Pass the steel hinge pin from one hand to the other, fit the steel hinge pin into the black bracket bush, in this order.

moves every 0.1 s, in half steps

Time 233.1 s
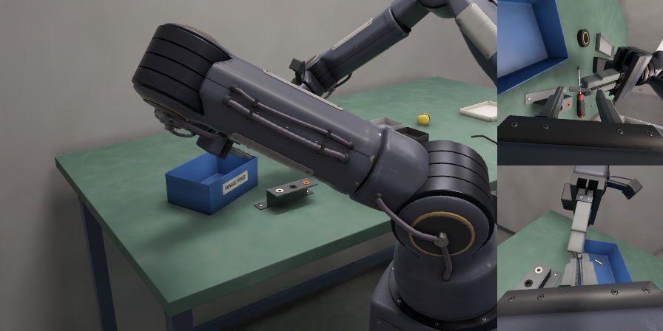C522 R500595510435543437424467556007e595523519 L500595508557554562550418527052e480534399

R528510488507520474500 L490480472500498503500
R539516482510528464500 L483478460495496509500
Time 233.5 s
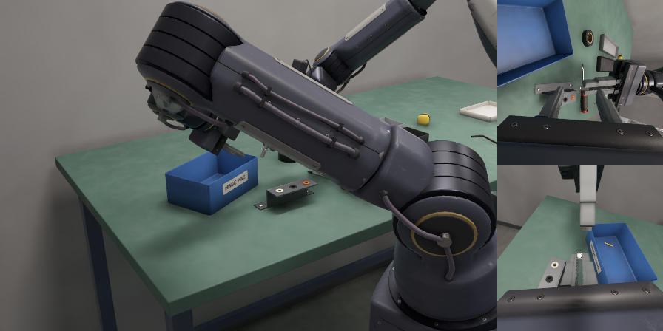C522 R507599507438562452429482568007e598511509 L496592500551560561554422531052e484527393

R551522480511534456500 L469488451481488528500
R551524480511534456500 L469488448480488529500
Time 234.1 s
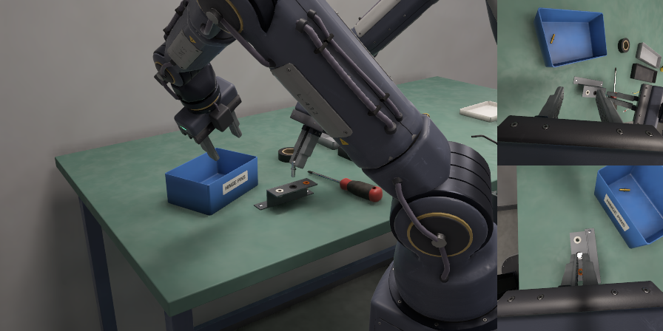C522 R521607502458588477451499587007e595501488 L485588484520584550568451554052e501507388

R509518498501504494500 L467488449480488529500
R503510498 L474490457483490524500
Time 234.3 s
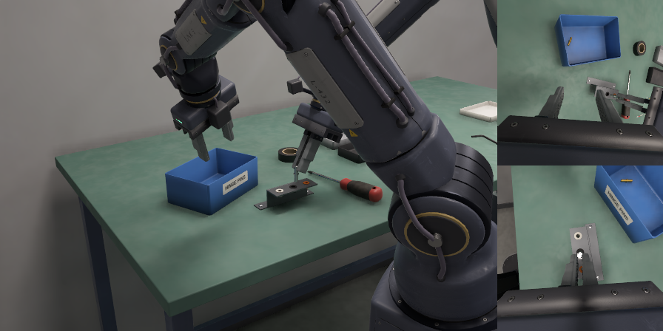C522 R522610502460589478453500588007e593501488 L481587478508589545571463561052e507503387

L482490468488492517500
R502500499 L491494482493496511500
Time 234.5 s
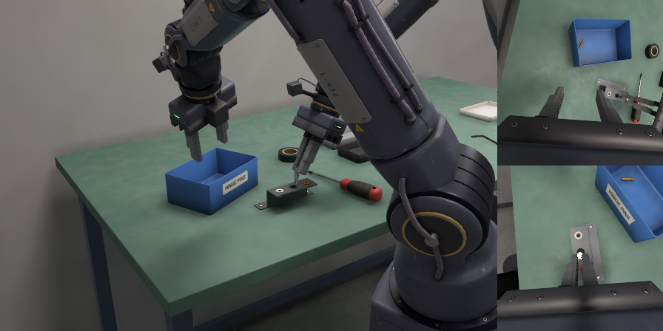C522 R522610501460589478453500588007e593501488 L479586475502591541571470564052e510501386

L497496492497498505500
hold
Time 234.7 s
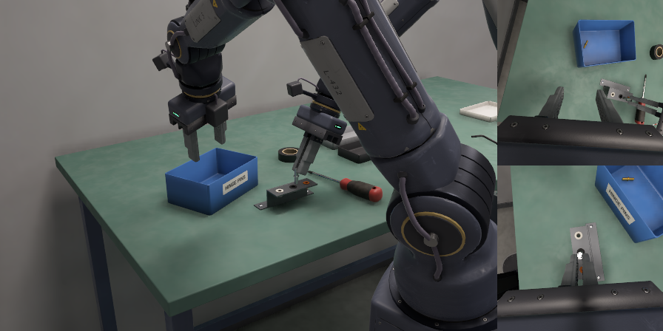C522 R522610501460589478453500588007e593502488 L478586474498592539571473565052e511501386

hold
hold
R499500498
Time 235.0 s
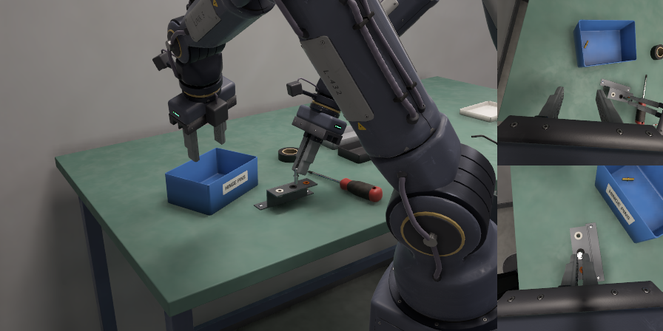C522 R522610501460589478453500588007e593502488 L478586474498592539571474565052e511501386

R498502497
R495504497
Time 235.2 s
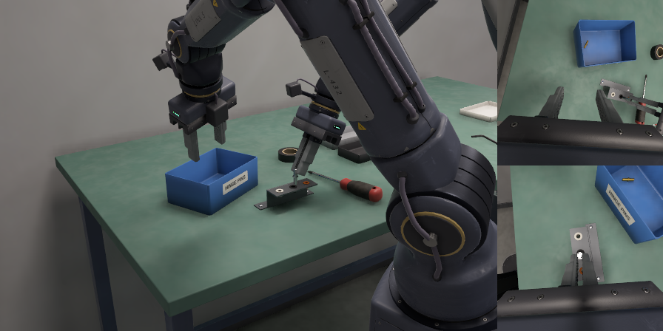C522 R521611501460589478453500588007e593502488 L478586474498592539571474565052e511501386

R495504497
R496504498
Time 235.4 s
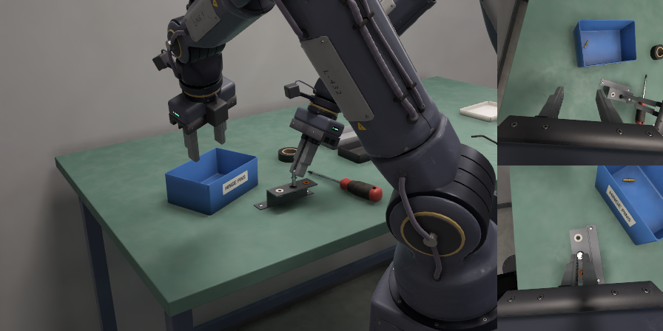C522 R520611501460589478452500588007e592502488 L478586474498592539571473565052e511501386

R500506500
R503508500
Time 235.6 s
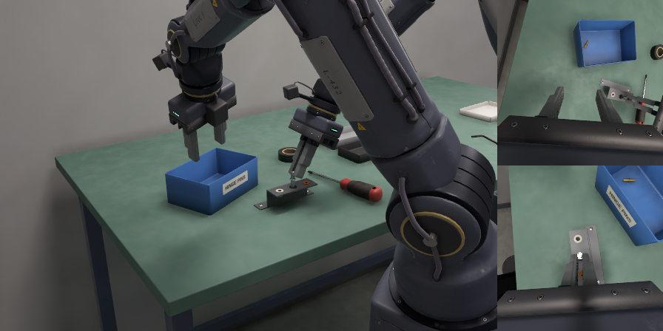C522 R520612501460589478452500588007e591503488 L478586474498592539571473565052e511501386

R503510500
R502512499
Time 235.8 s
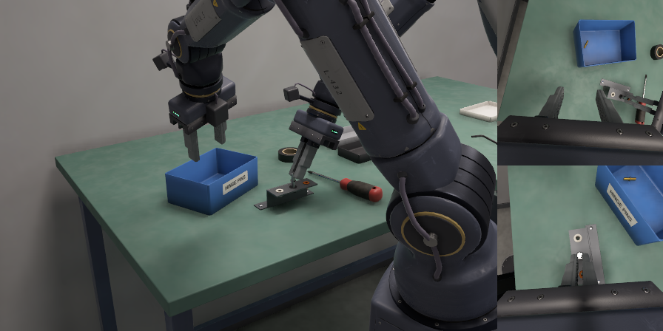C522 R520613501460589478452500588007e591503489 L478586474498592539571473565052e511501386

R502510499
R503510500
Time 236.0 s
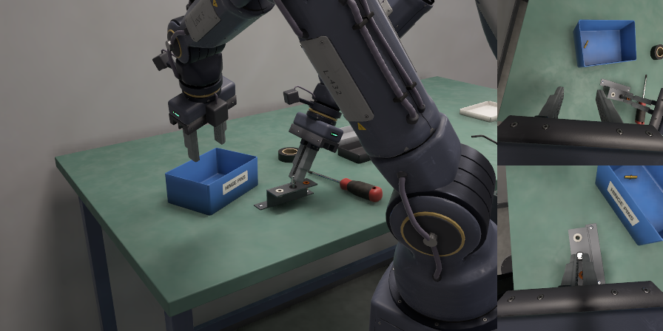C522 R520614501460589478453500588007e590504489 L478586474498592539571473565052e511501386

R503510500
R502510499
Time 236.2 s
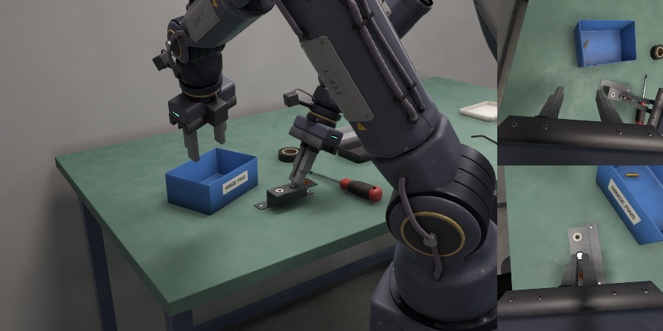C522 R520616501460589478452500588007e590504490 L478586474498592539571473565052e511501386

R502508499
R502508499502500499500
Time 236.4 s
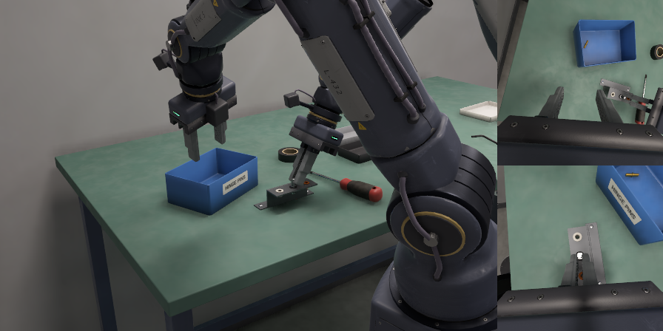C522 R520616501459589478453500588007e590504490 L478586474498592539571474565052e511501386

L502500499
R503510500
hold
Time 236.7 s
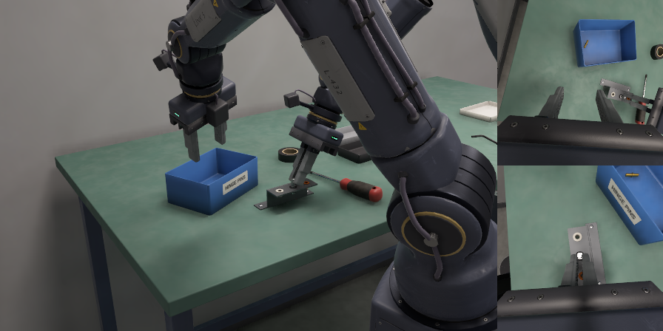C522 R520616501459589478452500588007e590504490 L478586473498592539571473565052e511501386

hold
R503504500
R502500499502502499517
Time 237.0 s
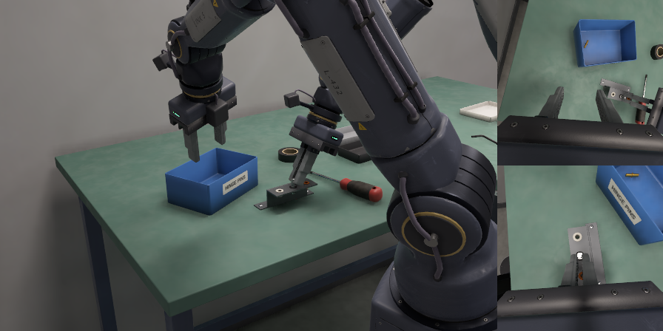C522 R520616501459589478452500588007e590504490 L478586473498592539571473565052e511501386

hold
hold
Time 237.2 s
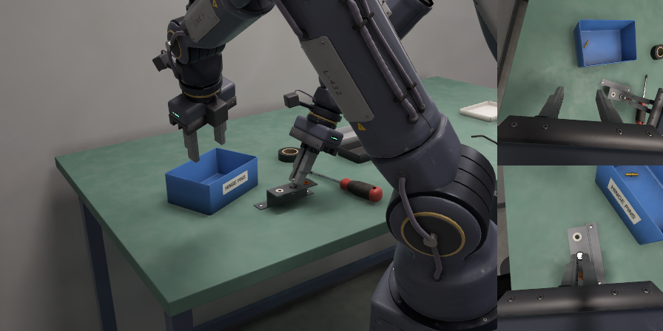C522 R520616501459589479453500588007e590504490 L478586474498592539571473565052e511501386

hold
hold
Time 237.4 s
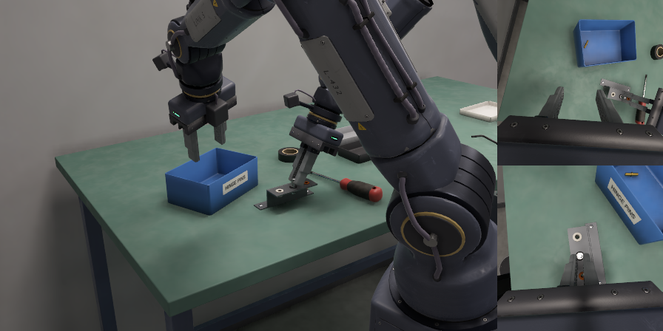C522 R520616501460589479453500588016e589504490 L478586474498592539571473565052e511501386

hold
R503496500
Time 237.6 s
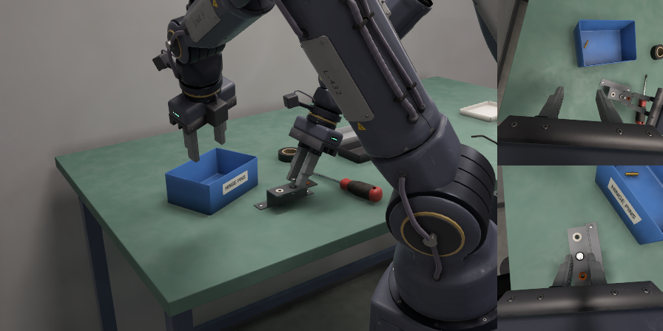C522 R520616501460589479453500588024e589504490 L478586474498592539571473565052e511501386

R507488502
R511476504500500497500
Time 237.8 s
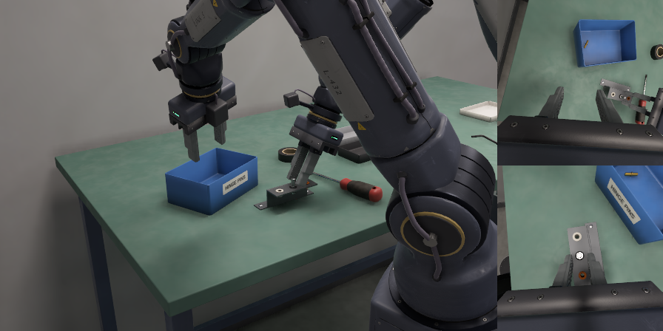C522 R520615501460589479453499588024e590504489 L478586474498592539571473565052e511501386

R522450508502500493500
R530426515505498491500
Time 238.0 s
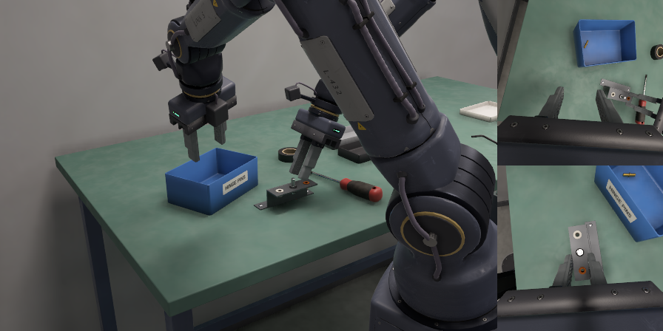C522 R522611502462590480453500588024e592501486 L478586474498592539571473565052e511501386

R535412518507498489500
R534416517507500489500
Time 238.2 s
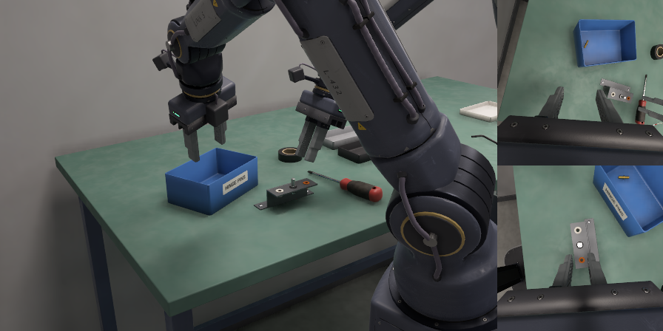C522 R526601504465592482452500588024e598497482 L478586473498592539571473565052e511501386

R524440511504502492500
R515466506
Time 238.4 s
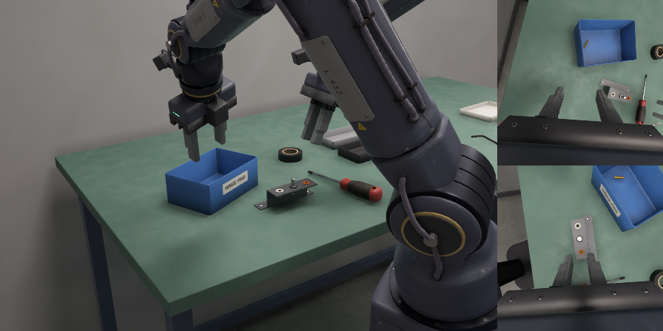C522 R528595505467593483453499588024e602495479 L478586473498592539571473565052e511501386

R508486504500500497500
hold
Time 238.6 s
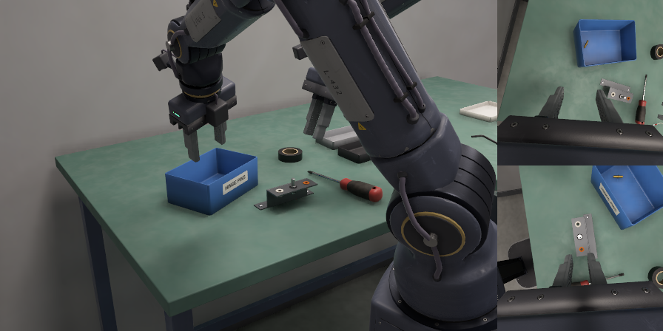C522 R529592506469594484453500588024e602495479 L478586474498592539571473565052e511501386

hold
hold
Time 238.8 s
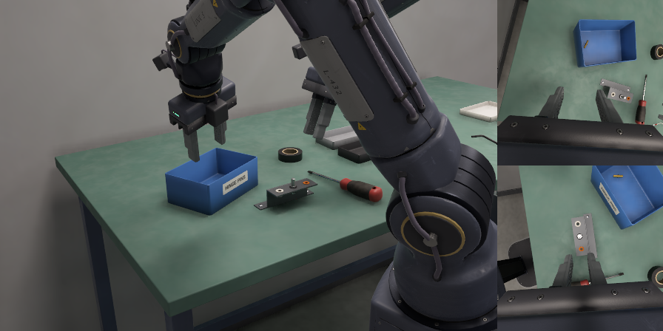C522 R529592506469594484453500588024e602495479 L478586474498592539571473565052e511501386

hold
hold
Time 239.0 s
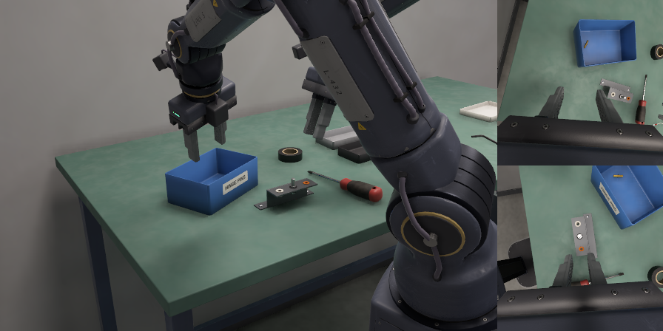C522 R529592506469594484453500588024e602495479 L478586474498592539571473565052e511501386

hold
hold
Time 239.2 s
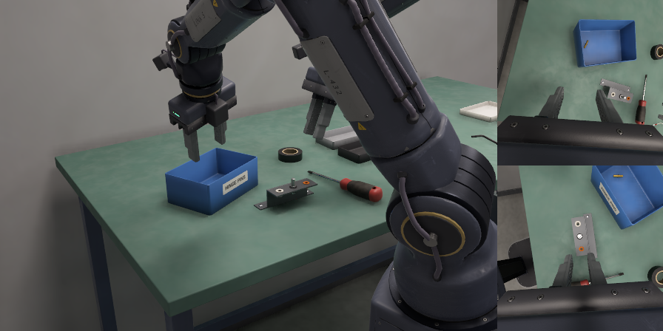C522 R529592506469594484453500588024e602495479 L478586474498592539571473565052e511501386

hold
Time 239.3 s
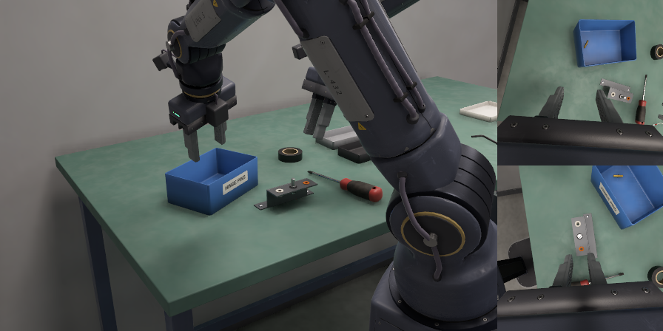C522 R529592506469594484453500588024e602495479 L478586474498592539571473565052e511501386

hold
hold
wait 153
done
